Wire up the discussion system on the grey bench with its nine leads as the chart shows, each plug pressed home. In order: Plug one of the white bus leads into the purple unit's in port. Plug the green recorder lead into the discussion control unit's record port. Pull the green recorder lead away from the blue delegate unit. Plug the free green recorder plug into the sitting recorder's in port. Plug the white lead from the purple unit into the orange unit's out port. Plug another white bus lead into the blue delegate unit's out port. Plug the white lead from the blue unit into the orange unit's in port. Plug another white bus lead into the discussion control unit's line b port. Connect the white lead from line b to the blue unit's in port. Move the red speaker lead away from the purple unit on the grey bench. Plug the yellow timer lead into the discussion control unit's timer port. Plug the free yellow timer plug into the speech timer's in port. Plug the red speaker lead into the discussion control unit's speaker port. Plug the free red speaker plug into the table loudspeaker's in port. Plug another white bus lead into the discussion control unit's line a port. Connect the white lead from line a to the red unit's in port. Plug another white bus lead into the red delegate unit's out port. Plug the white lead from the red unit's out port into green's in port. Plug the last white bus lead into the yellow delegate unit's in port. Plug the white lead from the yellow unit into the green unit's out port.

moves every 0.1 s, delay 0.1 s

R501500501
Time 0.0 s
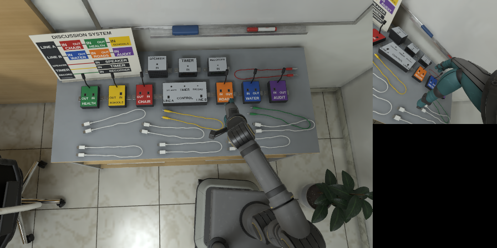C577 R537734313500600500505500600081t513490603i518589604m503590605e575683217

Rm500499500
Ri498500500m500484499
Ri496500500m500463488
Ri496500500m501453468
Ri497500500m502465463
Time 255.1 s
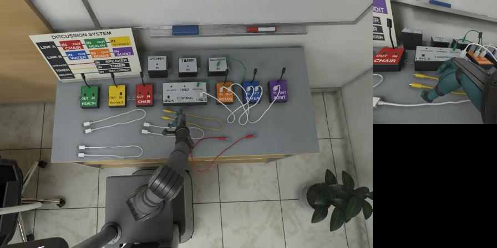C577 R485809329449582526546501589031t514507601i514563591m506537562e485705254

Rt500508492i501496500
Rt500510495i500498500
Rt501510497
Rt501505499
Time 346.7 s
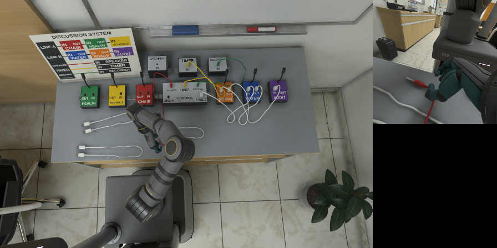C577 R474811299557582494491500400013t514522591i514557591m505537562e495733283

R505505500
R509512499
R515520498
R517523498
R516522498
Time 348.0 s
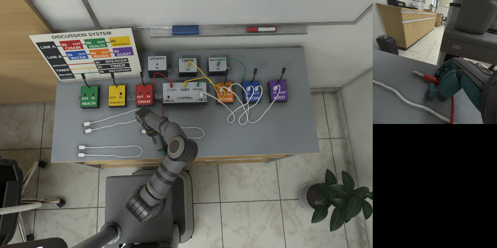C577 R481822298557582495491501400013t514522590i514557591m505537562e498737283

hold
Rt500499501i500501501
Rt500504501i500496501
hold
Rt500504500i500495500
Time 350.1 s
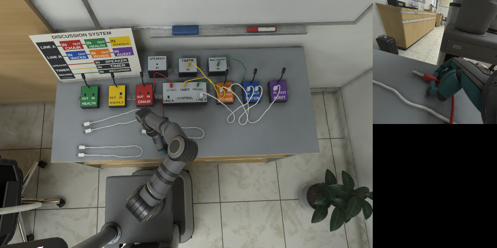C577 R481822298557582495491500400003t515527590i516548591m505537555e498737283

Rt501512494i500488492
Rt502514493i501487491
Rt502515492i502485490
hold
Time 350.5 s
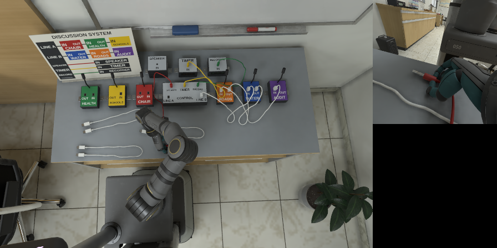C577 R481822298557582495491500400003t515527589i516548591m505538553e498737283

Ri503486491
R500496501
R500487502
R500473505503503501500t502514493e504485489
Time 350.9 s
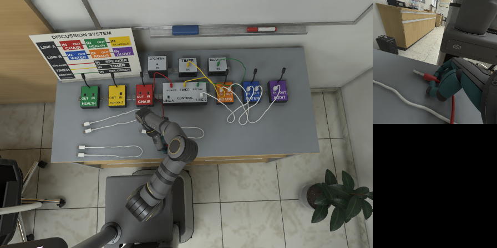C577 R481822298557582495491500400003t515528589i516548591m505538553e498737283

R500460512509509505500t501510496i502490495e508475478
R499452520515515509500t500506498i501493497e511470470
R499450529519518511500t501508497i501492496e509471469
R498453536520519512500t501510495i501490494
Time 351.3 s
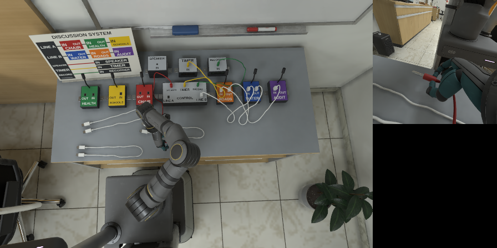C577 R481810302553585497482508402003t515527590i517548592m505538553e500730277

R497458541520519512500t502512494i502488492
R497463545520519512500t502513493i500487491
R496467548520520512500t503515492i499487491
R496470550520520512500i502486491
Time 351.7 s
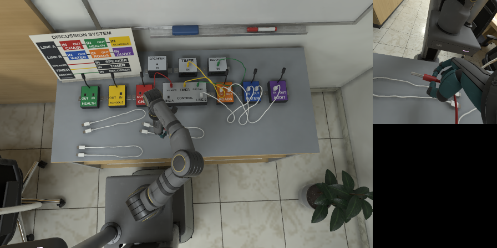C577 R479795315540591508458526413003t514527590i517548591m505538553e502723269

R495473551520520513500
R495475552521519512500
R495478553521519512500e502508505
R494481554521519512500
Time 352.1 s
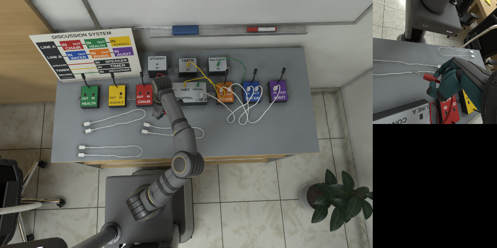C577 R477785333530593522434536434003t514527590i515547591m505538553e502723269

R494484555521519513500
R493485556521519512500
R493488556521520512500
R492491557521520512500
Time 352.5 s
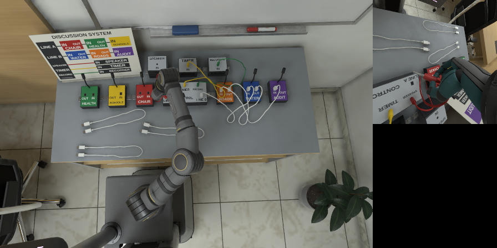C577 R475779353523590538416538461003t514527590i515547591m505538553e502727272

R492494557521520512500
R491496557522519512500
R490500557522519512500
R489505557522519512500
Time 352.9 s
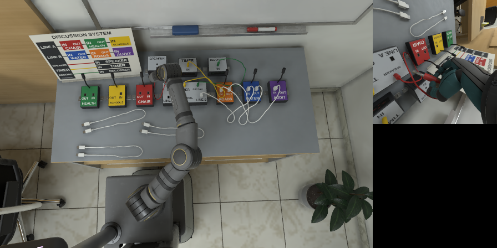C577 R472775373521582554405531491003t514527590i515547591m505538553e500730276

R487512556521520512500
R486518550520518511500
R487522539516514509500t502516492i503485491
R489522526512510506500
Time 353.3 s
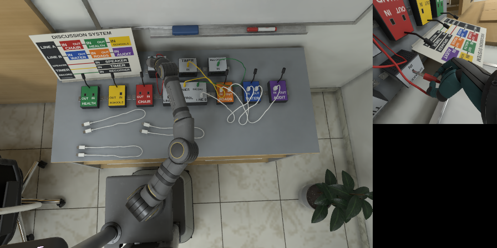C577 R468778393525570567403515520003t514527590i515547591m505538553e498736282

R492518514
R495513507
R497507502t502514493i502487492
Rt502509496i501491495
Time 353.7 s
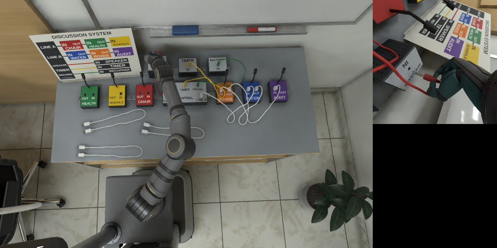C577 R465784400527565571405507530003t514527590i516547591m505538553e496739285

Rt502508497i501492496
hold
hold
hold
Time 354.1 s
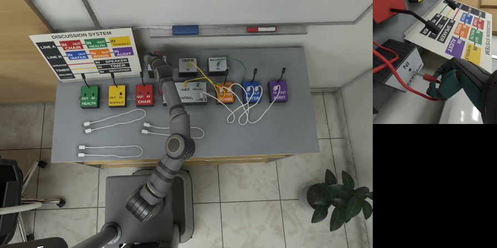C577 R465785400527565571405508529003t514527590i515548592m505538553e495740286

R501501497499500502500
R502502494498501503500
R502503495
R500504498
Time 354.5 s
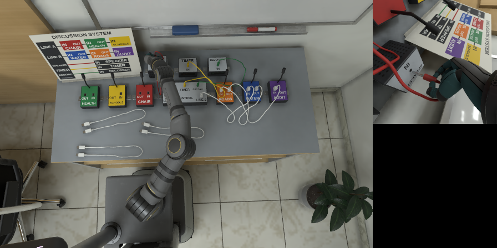C577 R465785399526566571405506530003t514527590i516548592m505538553e496740285

R500504502
R499504503
R499503504
R498503503
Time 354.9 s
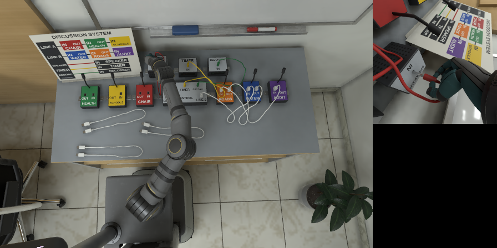C577 R465787399526566570405506530003t514527590i516548592m505538553e496740285

hold
hold
R501499500
hold
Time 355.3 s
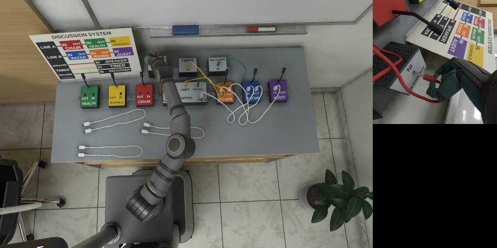C577 R464788400526566570405506530003t514527590i516548592m505538553e496741286

hold
hold
hold
R500500501
R499501502
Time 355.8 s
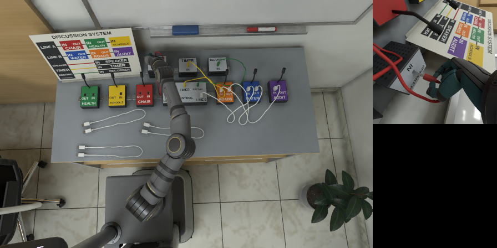C577 R465787400526566570405506530003t514527590i516548592m505538553e496741286

R499502502
R499502501
hold
hold
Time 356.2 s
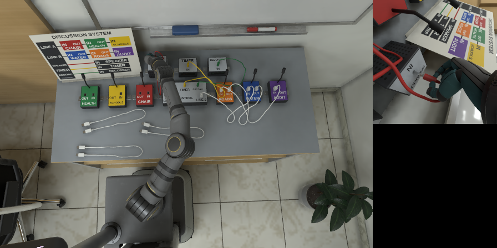C577 R464788401526566570405506530003t514527590i516547592m505538553e495742287

hold
R500502500
R501503499501500501500
R501504496504500502500
R502505493508500503500t502509496
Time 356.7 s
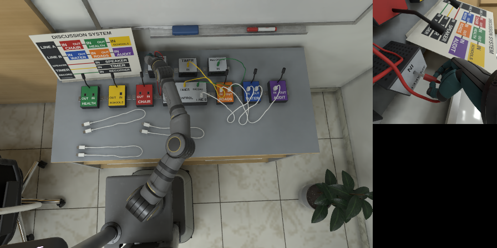C577 R464788401526566570405505530003t513527590i516548592m505538553e495742287

R503506491510499504500t503511495i502490494
R503506491511499504500t503513494i502488493
R503506494508500503500t504514494i503487492
Rt504516493i503485491
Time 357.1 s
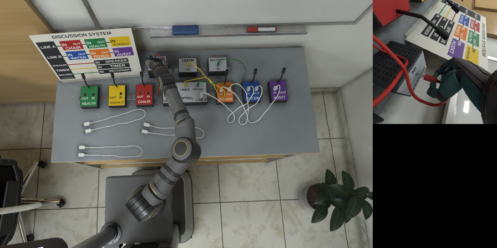C577 R465789398522559578405497530003t513527590i516547591m505538553e501743283

Rt504517492i503484490
hold
Rt504517491
Rt504518490i504483489
R501505500t504519490i504482488
R502507500t504519489
R502509499
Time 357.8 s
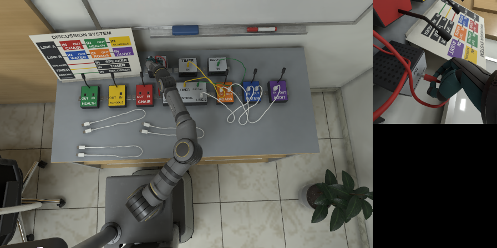C577 R465789398522557579405496530003t513528590i515547591m505538553e502743282

R502508500
R502509499
R502511500
R502512500
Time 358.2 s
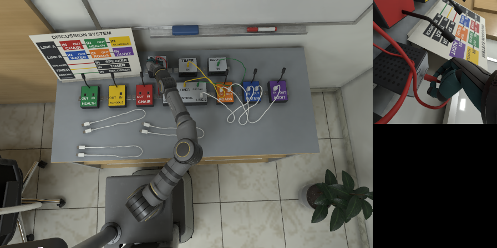C577 R465791397522557579405495530002t513528590i515548592m505538553e503744282

R501513500499500500500
R501514500
R501513500
R501512500
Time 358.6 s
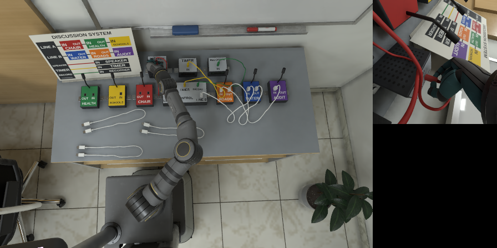C577 R465794397522557579405495530002t512528590i515548592m505538553e503745282

R501512500
hold
hold
hold
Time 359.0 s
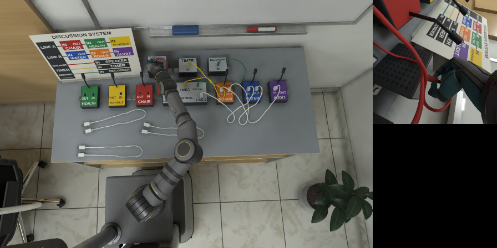C577 R465795397522556580405495530002t511529589i515548592m505538553e503746282

R500501502500500500500
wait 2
R500502501
hold
R500500501
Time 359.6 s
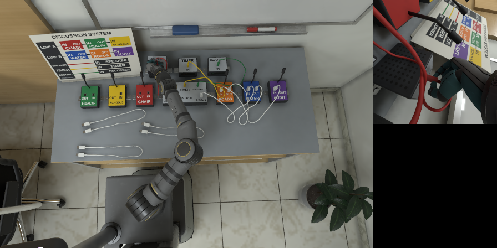C577 R465794397522556580405495530002t512528589i515548592m505538553e503746282

hold
hold
hold
R500500500
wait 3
Rt503515493i503486491
Rt501505498i501494498
Rt500499500i500501500
hold
Rt501499500i500502500
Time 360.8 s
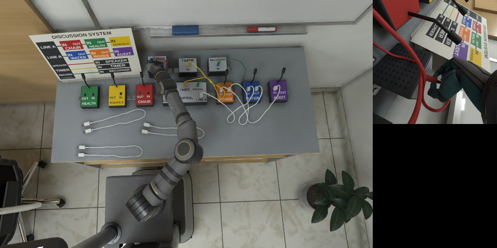C577 R465794397522556580405495530004t511527590i515549592m505538553e503745282

Rt501498500
Rt500494500i499507499m500500501
Rt501490501i499510499m500499505
Rt501493500i499508499m500498506
Rt502499500i500503500m500499506
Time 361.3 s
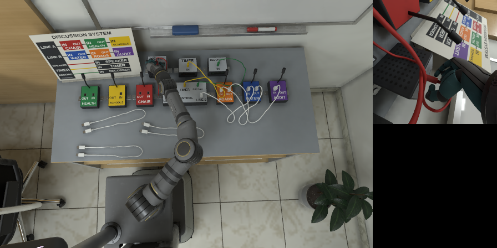C577 R465794398522556580405495530016t512519590i514558592m505537556e503746282

Rm500500505
Ri500499500m500501503
R500500499t500501500
R499498495m500500503
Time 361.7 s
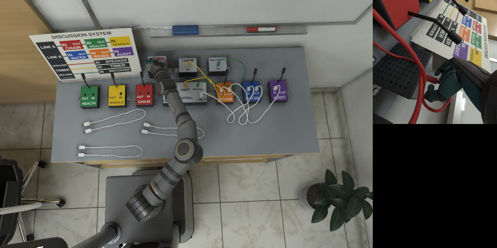C577 R465794397522556580405495530016t514519590i514559592m505537561e503745282

R498494490
R496489485m500500501
R495485481
R497478477
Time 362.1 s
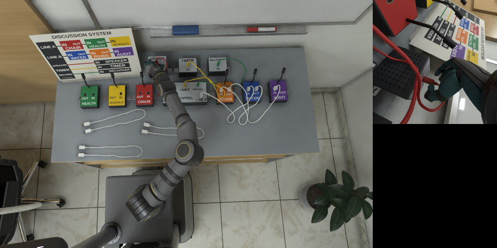C577 R464792394522556580405495530015t514520590i514558592m505537563e503742280

R500473473500499499500
R503475473502497493500
R505480475506495487500
R507487480509493480500
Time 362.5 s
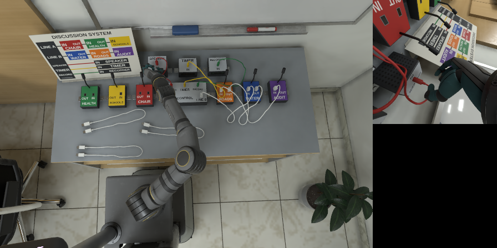C577 R465784385523554581404498529015t514520590i514558592m505537563e504731273

R508491483511491475500
R508494485511490473500
R508496486511490472500
R509497486511490472500
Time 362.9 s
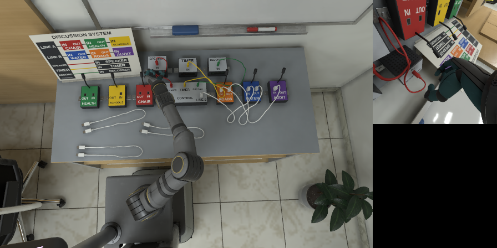C577 R467780379527535590405523520015t514520590i514558592m505537563e501721267

R510498486511489472500
R511498486511489473500
R511499486511489473500
R511500486511489473500
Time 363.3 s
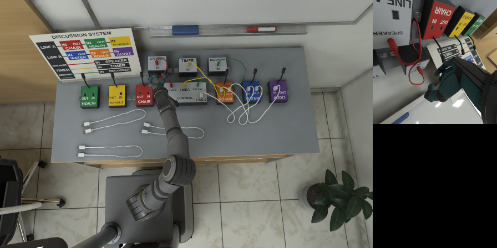C577 R471779374523514596415551513015t514520590i514558592m505537563e495713263

R511500485511489472500
R512501485510488472500
R511501485510488472500
R512502486509488473500
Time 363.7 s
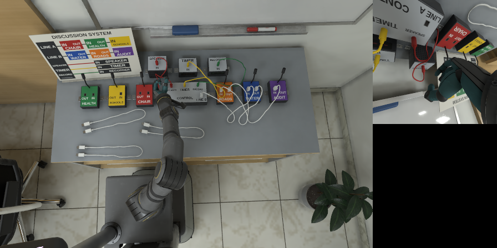C577 R474778369510495599435575511015t514520590i514558592m505537563e489708261

R512502486510488473500
R512502486510488473500
R512503485509487473500
R512502485509487472500
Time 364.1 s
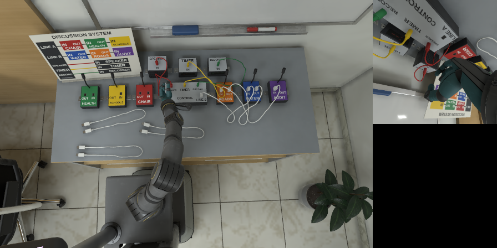C577 R478778364492482598461591513015t514520590i514558592m505537563e486706259

R512503485509487472500
R512503486509487473500e503500495
R512503486509486473500e505500495
R513503485509486473500
